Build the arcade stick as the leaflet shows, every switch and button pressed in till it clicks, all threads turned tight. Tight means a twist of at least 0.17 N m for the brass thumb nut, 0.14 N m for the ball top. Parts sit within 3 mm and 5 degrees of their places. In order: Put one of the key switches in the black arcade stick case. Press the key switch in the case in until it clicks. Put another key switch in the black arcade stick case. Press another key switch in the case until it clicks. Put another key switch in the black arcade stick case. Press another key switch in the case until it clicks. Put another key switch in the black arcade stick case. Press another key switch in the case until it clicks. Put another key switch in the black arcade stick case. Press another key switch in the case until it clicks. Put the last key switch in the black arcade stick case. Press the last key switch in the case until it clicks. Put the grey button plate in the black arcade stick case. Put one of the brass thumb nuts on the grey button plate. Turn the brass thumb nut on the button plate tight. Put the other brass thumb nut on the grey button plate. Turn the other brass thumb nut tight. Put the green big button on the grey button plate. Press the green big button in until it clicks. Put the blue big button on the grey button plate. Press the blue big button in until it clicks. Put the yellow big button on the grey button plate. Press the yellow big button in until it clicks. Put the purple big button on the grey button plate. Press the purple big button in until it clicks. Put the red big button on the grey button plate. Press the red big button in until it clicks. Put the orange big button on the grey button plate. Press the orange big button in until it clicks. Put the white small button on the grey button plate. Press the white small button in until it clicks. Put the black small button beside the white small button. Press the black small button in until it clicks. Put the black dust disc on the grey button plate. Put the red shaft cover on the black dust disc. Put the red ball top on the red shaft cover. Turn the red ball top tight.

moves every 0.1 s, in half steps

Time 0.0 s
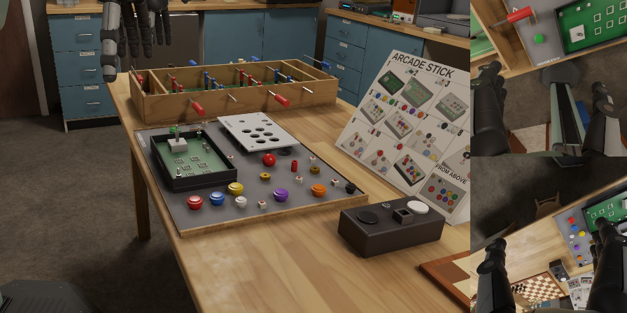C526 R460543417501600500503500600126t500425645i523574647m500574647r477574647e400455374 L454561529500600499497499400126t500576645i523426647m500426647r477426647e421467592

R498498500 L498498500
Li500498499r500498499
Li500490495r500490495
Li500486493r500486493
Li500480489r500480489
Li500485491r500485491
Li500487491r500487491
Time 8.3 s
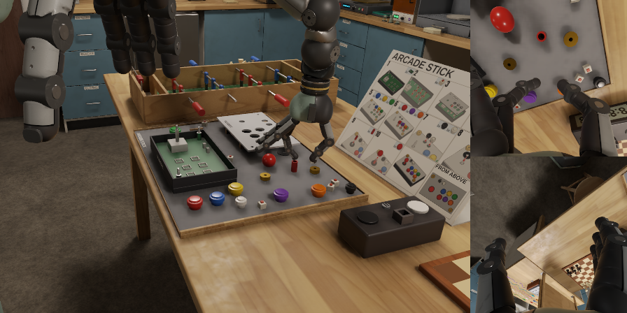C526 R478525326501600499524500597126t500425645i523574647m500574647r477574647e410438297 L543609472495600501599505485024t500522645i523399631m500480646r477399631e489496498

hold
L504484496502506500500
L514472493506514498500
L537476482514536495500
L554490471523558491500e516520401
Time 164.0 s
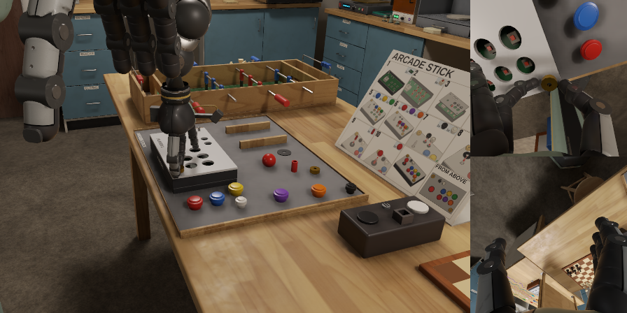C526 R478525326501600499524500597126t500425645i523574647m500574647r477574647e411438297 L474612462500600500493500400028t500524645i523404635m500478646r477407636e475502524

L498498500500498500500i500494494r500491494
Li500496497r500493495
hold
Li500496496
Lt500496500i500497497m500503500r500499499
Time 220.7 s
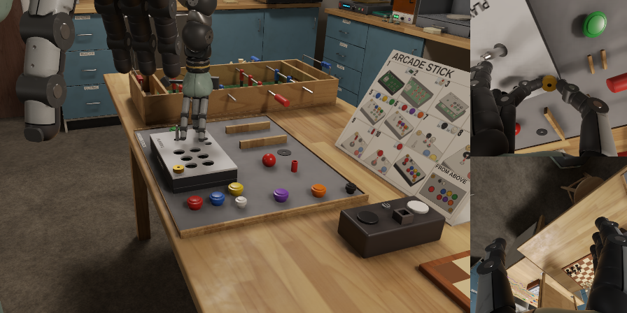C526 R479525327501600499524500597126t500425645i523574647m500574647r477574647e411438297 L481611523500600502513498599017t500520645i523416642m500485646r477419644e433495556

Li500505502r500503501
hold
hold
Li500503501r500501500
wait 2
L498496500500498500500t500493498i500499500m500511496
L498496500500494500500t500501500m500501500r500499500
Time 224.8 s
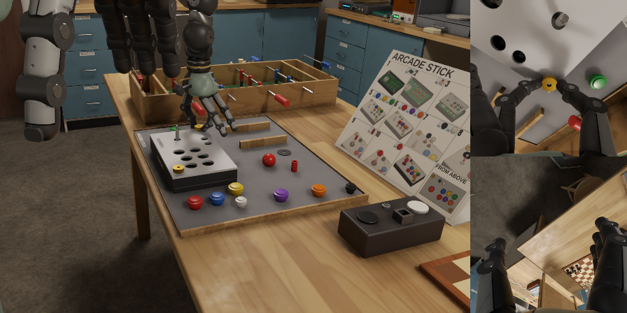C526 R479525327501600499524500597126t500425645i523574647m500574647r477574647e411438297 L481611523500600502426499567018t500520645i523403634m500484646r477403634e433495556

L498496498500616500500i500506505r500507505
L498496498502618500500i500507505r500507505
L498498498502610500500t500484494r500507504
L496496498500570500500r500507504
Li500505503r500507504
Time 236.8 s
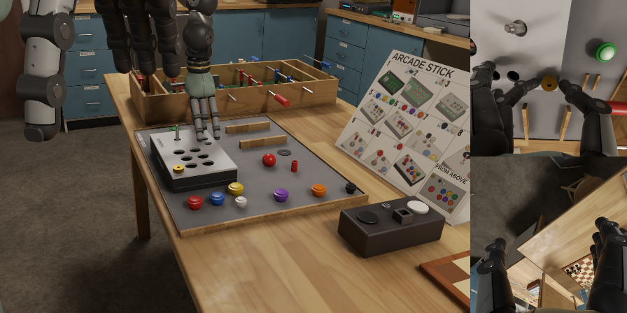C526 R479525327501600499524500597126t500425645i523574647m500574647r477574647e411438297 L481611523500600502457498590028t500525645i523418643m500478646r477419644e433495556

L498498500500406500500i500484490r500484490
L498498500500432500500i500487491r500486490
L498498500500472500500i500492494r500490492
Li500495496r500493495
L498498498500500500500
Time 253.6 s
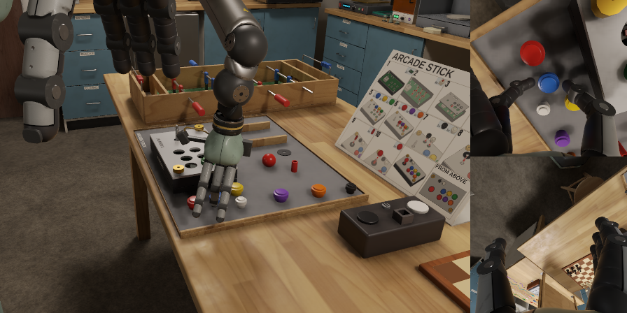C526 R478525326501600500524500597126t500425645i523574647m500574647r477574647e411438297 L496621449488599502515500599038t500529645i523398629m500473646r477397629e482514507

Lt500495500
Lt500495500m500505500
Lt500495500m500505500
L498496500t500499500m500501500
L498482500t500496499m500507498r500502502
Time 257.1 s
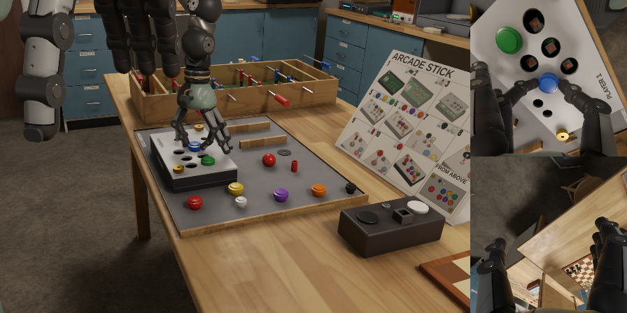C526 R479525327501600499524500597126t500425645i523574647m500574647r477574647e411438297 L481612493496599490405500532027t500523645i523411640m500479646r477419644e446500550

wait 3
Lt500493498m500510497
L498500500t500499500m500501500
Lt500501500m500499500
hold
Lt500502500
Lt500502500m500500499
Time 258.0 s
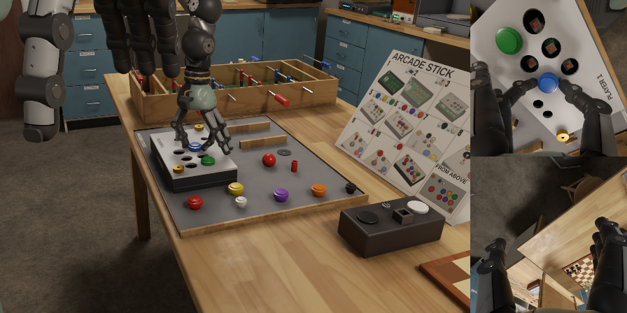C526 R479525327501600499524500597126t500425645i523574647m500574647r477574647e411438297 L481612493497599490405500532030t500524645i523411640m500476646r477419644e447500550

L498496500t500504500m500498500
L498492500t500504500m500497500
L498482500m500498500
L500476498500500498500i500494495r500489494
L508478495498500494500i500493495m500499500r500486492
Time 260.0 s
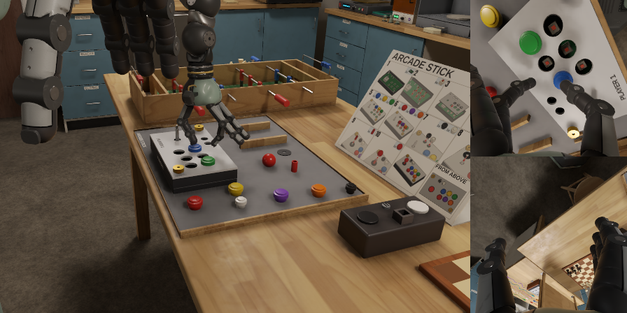C526 R478525326501600500524500597126t500425645i523574647m500574647r477574647e411438297 L486608491505599487406509532035t500526644i523400631m500473646r477401632e445499551

Lt500509503m500498500
L498506500t500510503
L498494500t500510503r500496496
L498482494498504498500t500510502
L501472488498510498500
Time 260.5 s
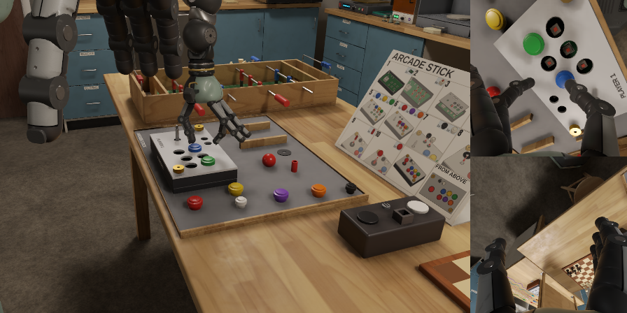C526 R479525327500600499524501597126t500425645i523574647m500574647r477574647e411438297 L487606490505599487406510534045t500535647i523400631m500472646r477401632e445498551

L509476477500532500500t500498499
L516488467502556502500t500495498e550506471
L525496457504570504500e569510456
L533498452504576502500t500496499e573512449
L533500448504576502500e576514439
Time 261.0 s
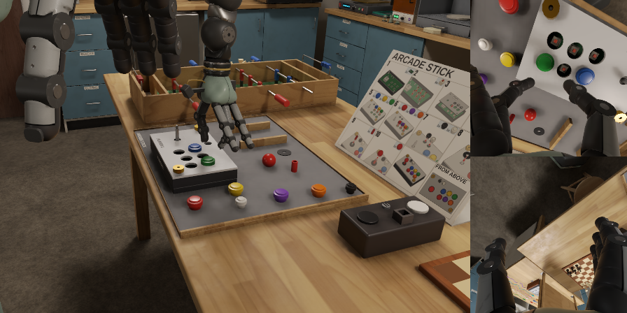C526 R479525326501600499524500597126t500425645i523574647m500574647r477574647e411438297 L493604479495599488440506579042t500531645i523400631m500472646r477401632e457500543

L529500448506576502500e574514433
L527498450506576502500e571510428
L527498448504578500500e567502426
L529496448504578500500
L527498452506574498500
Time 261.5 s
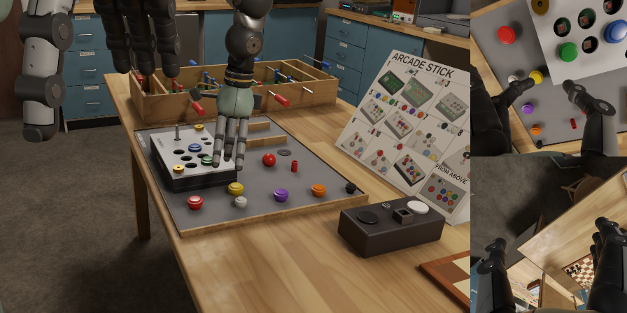C526 R478525326501600499524500597126t500425645i523574647m500574647r477574647e411438297 L502604465488599499508502600041t500530645i523400631m500472646r477401632e475501524

L523502457506566498500e547494427
L516508469504554498500e538482438
L509518483502532498500e523490459
L504528492
L500520496
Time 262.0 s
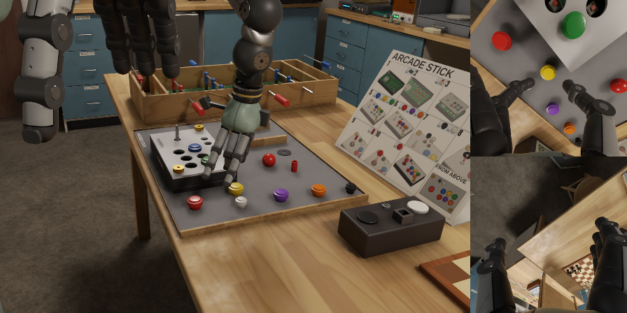C526 R478525326501600499524500597126t500425645i523574647m500574647r477574647e410438297 L505609459489599506540499592041t500530645i523400631m500472646r477401632e483500511

hold
hold
hold
L498516500
L498534500
L498542500
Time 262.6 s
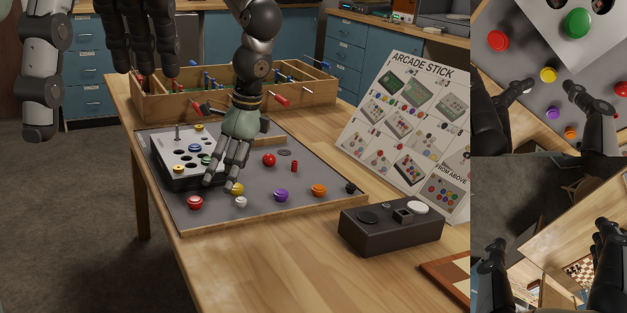C526 R478525326501600500524500597126t500425645i523574647m500574647r477574647e411438297 L505613459489599505540499592041t500530645i523400631m500472646r477401632e484503510

L498542500
L498536500
L498524500
L498512500
hold
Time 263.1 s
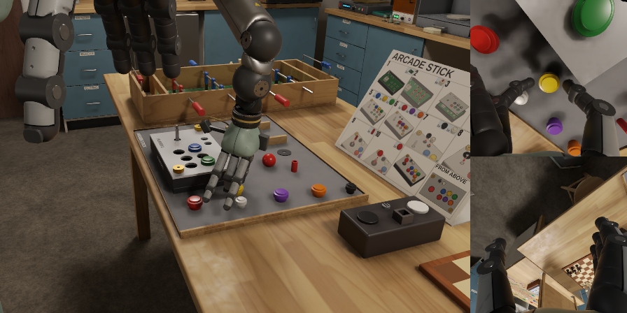C526 R479525326501600499524500597126t500425645i523574647m500574647r477574647e411438297 L505621459489599506539499592041t500530645i523400631m500472646r477401632e484508507

hold
hold
L498500500t500496500i500498498m500503501r500497497
Lt500494500m500504501
L498500500m500504500
Lt500494500m500506500
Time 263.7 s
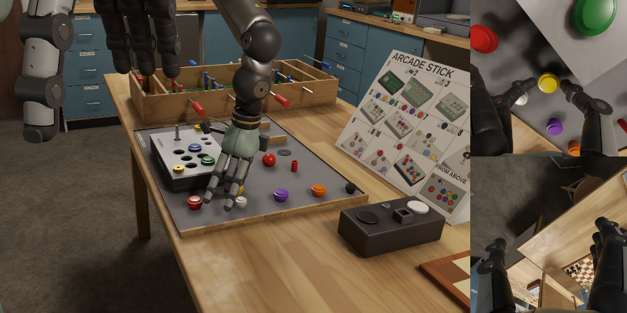C526 R479525326501600499524500597126t500425645i523574647m500574647r477574647e411438297 L505622459489599506539499592032t500525645i523401632m500475647r477402633e484508507

Lt500494500i500497497m500506500r500496496
L498496502t500497500
L498484502t500495498i500497498m500507497r500496497
L496466502t500491496i500501500m500515494r500499499
L494444506t500487495i500504503m500520492r500503502
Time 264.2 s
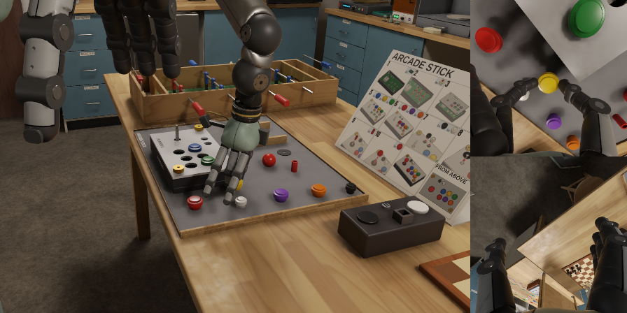C526 R479525326501600499524500597126t500425645i523574647m500574647r477574647e411438297 L505617459490599505540499592027t500523645i523401632m500478646r477401632e483506509

L487430513500504502500i500506505r500506505
L472432530500520502500t500487496i500506505r500506505e488456539
L459442550500536500500i500507505r500507505
L446462567500550500500i500507505r500506504
L437484574500556500500i500506504m500520493
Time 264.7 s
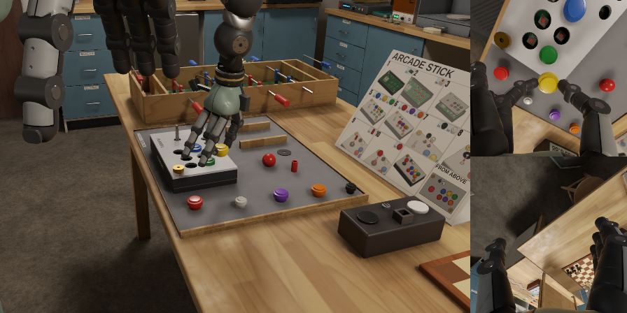C526 R478525326501600500524500597126t500425645i523574647m500574647r477574647e411438297 L496602471492599508565499576027t500522645i523410639m500478646r477410639e478496522

L439496574500556500500i500506503r500505503
L446502563500548500500i500503502r500506503
L463510542502532500500i500503502
L479518523502516502500i500504502r500505502
L494514508i500502501r500505502
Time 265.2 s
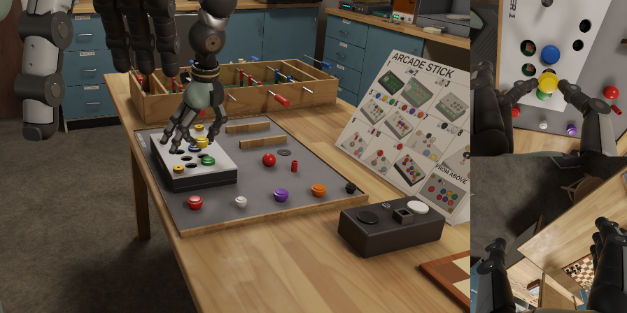C526 R478525327501600499524500597126t500425645i523574647m500574647r477574647e411438297 L486605483494599511585499552027t500522645i523417643m500478646r477418643e468496534

Lr500505503
Li500501500r500504502
L496498500
hold
Li500503501
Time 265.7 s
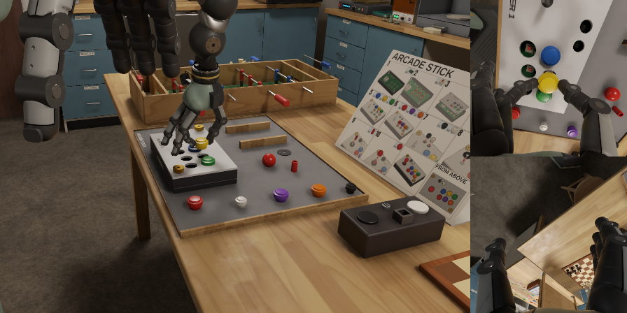C526 R478525327501600499524500597126t500425645i523574647m500574647r477574647e411438297 L486605483494599511585499552027t500522645i523418643m500478646r477423645e468496534

L500504500
L500516500i500503501
L500522500
L500518498
L500512496
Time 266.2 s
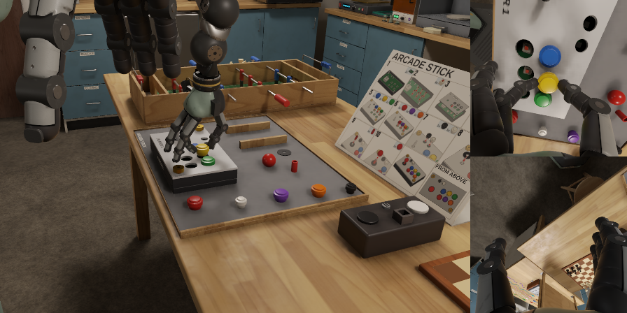C526 R479525327501600499524500597126t500425645i523574647m500574647r477574647e411438297 L486610483494599511585500552027t500522645i523422645m500478646r477423645e469498532

L500508496500500498500
L500508498
L498508500
L496506500
hold
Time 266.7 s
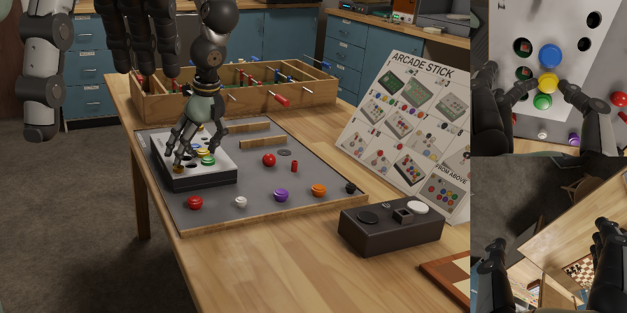C526 R479525326501600499524500597126t500425645i523574647m500574647r477574647e411438297 L486612483494599511585499552027t500522645i523422645m500478646r477423645e470499532

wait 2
Lt500494498m500510497
L498500500t500499500m500501500
Lt500501500m500499500
hold
Lt500501500m500499500
Lt500501500
L498496500t500504500m500497500
L498492500t500504500m500496500e504494496
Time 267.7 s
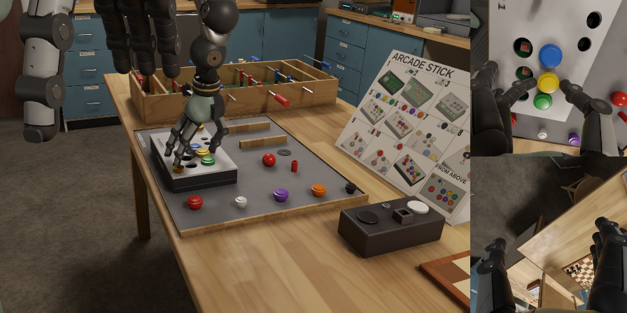C526 R479525326501600499524500597126t500425645i523574647m500574647r477574647e411438297 L486612483494599511585499552033t500526645i523422645m500474647r477423645e470499532

L498484500t500504500i500498499m500497500r500498499e502486502
L496476498t500502500i500488494m500499500r500487493
L488478495498500504500i500483491r500483491
L479486491493500510500i500486492r500484490
L475492486493500512500i500488491r500488491
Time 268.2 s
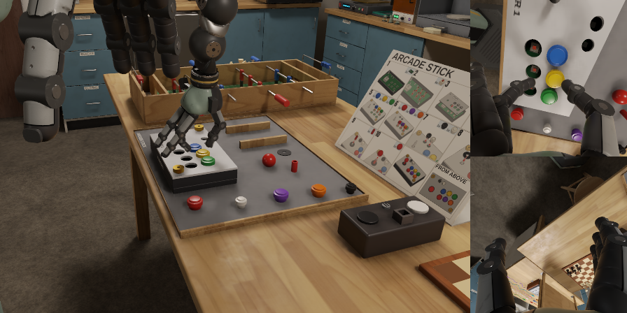C526 R478525326501600499524500597126t500425645i523574647m500574647r477574647e411438297 L483607481490599508585504552038t500528645i523406636m500472647r477405636e469497533

L475498486493500512500r500492493
L482504493i500493494r500491492
L494508500
L500510500r500493494
L500514500r500496496
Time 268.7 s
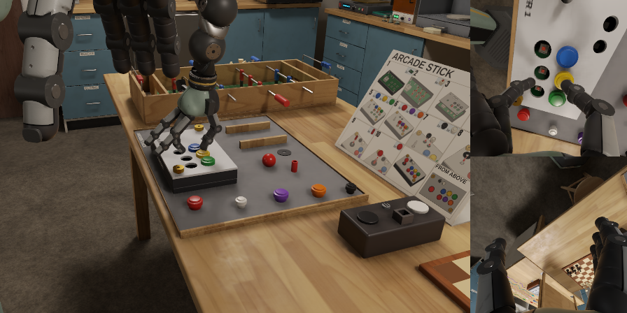C526 R478525326501600499524500597126t500425645i523574647m500574647r477574647e411438297 L481608480486599506585508552037t500527644i523398630m500472647r477399631e469498533

L498516500i500499499
L498518500t500503501r500499499
L498518500t500504502
hold
Lt500506503
Lt500507503
L496514500t500509504m500499500
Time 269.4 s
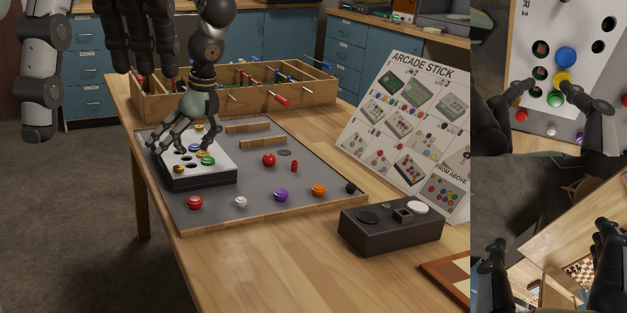C526 R478525326501600500524500597126t500425645i523574647m500574647r477574647e411438297 L482609480488599507585507553035t500525643i523398629m500472647r477397629e469498533

L496504500t500510504
L498490498t500511504
L506478496498504504500t500511503
L517470491498512502500t500505501
L540478476498530498500t500498499
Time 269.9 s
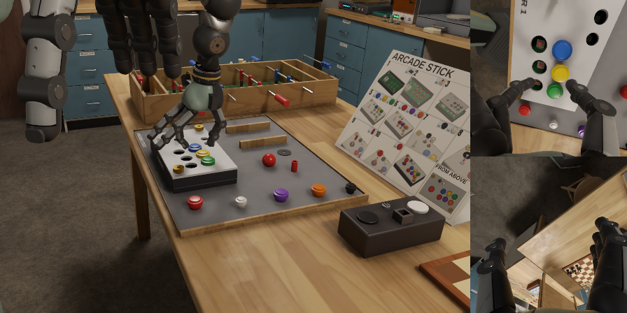C526 R479525327501600499524500597126t500425645i523574647m500574647r477574647e411438297 L483605479487599506587509549046t500535647i523398629m500472647r477397629e469496533

L563490460496548494500t500495498e543490449
L577498453496556494500e546488443
L587498449495560492500
L587498449494560494500
L587496451494560494500
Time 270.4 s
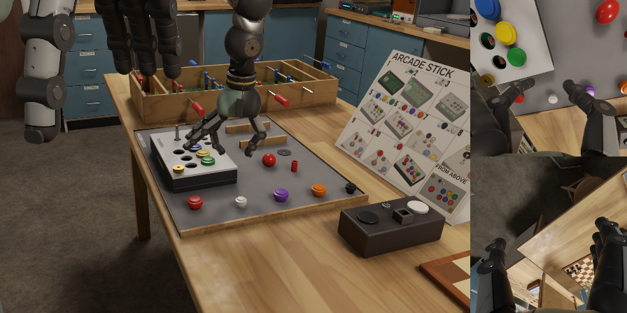C526 R479525326501600499524500597126t500425645i523574647m500574647r477574647e411438297 L507604465496600506600505494041t500531645i523398629m500472647r477397629e480494518

L587496451492560494500
L585498453492560496500
L575502459492558496500e528494440
L562506464492550498500
L542518477494530498500
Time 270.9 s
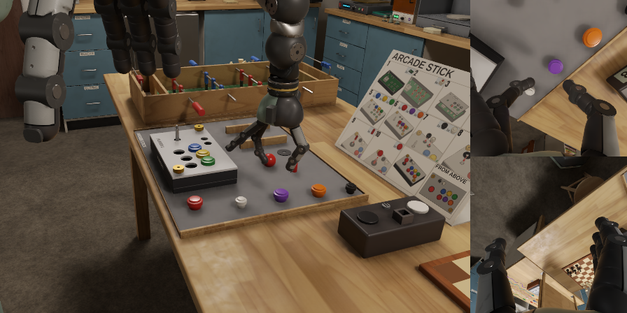C526 R479525326501600499524500597126t500425645i523574647m500574647r477574647e411438297 L528605454500600500584500446041t500531645i523398629m500472647r477397629e487493503

L519530489
L504522498
hold
hold
hold
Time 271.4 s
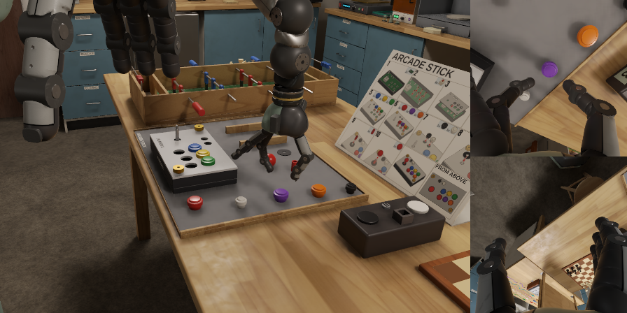C526 R478525326501600499524500597126t500425645i523574647m500574647r477574647e410438297 L529609453500600500584500445041t500531645i523398629m500472647r477397629e488495500

L498516500
L498534500
L496542502
L498540502
L496536502
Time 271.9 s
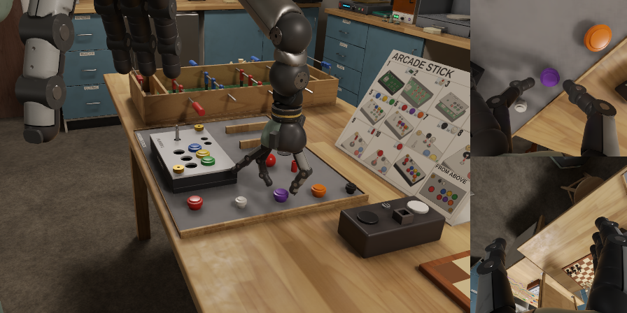C526 R479525326501600499524500597126t500425645i523574647m500574647r477574647e411438297 L529619453500600500584500445041t500531645i523398629m500472647r477397629e488501498

L498524500
L498512500
L498502500
hold
hold
L498500502t500498500m500502500
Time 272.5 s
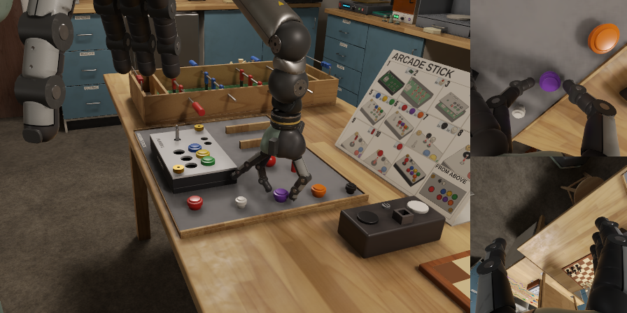C526 R478525326501600499524500597126t500425645i523574647m500574647r477574647e410438297 L529621453500600500584500445041t500531645i523398629m500472647r477397629e488503496

L498502502t500495500m500505500
hold
Lt500495500m500505500
L498498500t500495500m500505500
L498496500t500495500m500505500
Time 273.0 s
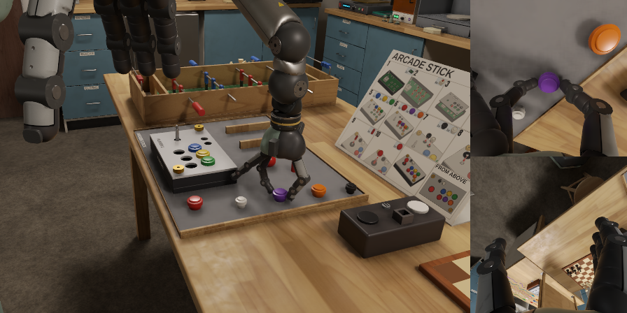C526 R479525326501600500524500597126t500425645i523574647m500574647r477574647e410438297 L529622454500600500584500445030t500525645i523398629m500477647r477397629e488503496

L498480500t500498499m500503499
L496462502t500494498i500504503m500511496r500503503
L492438505t500489496i500506505m500518493r500506505
L479426511500502500500t500487496i500506505m500519493r500506505
L454428523500506500500t500487496i500506505m500519493r500506505
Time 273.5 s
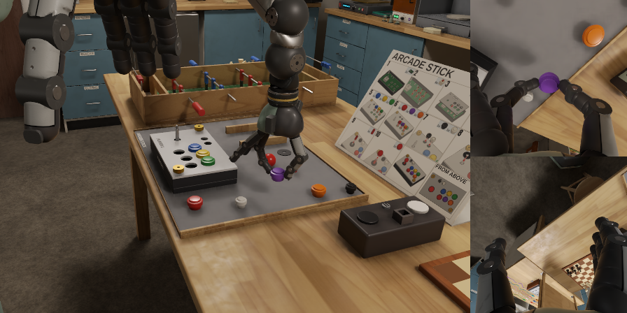C526 R479525326501600500524500597126t500425645i523574647m500574647r477574647e410438297 L526608455501600500583499444027t500524645i523403634m500479646r477402633e487496502

L430446536500510500500i500506505r500506505
L415468545500514500500i500507505r500506505e472472566
L407488548502514500500i500507504r500507505
L403498550500514502500i500507504
L403500550500514502500i500507504
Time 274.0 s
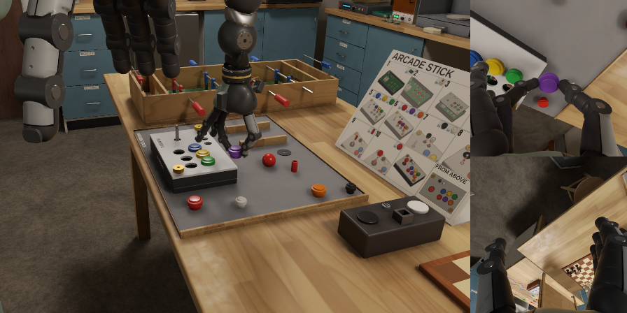C526 R478525326501600500524500597126t500425645i523574647m500574647r477574647e411437297 L503602467501600500575499434027t500524645i523413640m500479646r477411640e478490522

L407498548500514500500i500507504r500502501
L405500548500514500500i500507504r500502501
L411500545500512502500
L419500539500510502500i500504502r500503502
L442510528500508500500e462518534
